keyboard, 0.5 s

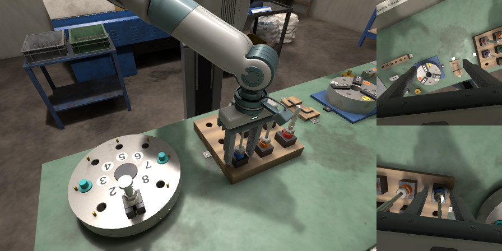R 125 454 377, 0 100 0, -91 0 -40, 60. L 551 167 513, 0 100 0, -98 0 -19, 128. Camera 481, -2 67 74, 100 3 0

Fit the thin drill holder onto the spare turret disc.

R> r7 x30
